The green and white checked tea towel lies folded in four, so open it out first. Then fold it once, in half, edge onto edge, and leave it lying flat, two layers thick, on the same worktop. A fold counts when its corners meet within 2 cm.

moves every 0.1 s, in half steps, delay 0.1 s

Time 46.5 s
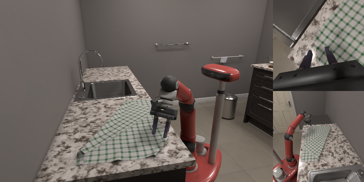C519 R525612415480593471414497552034e574607491

R512546507531504489500
R507528507519502493500
hold
R500498504502500499500
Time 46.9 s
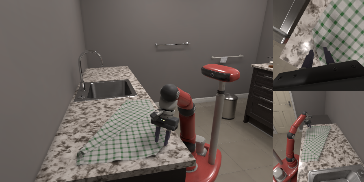C519 R526620416485598489415493553034e572610486

hold
R500500500
hold
hold
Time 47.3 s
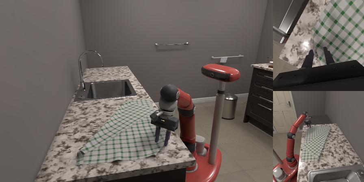C519 R526620415485598489415493553034e572610485

R499500503
R503504501
R503506501
R503508501
R499510503
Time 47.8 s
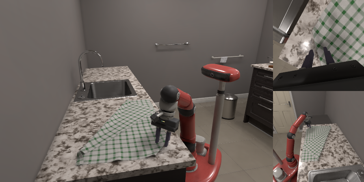C519 R527621415485598489415493552034e573609486

R499510503
R499510503
R499510503
R499510503
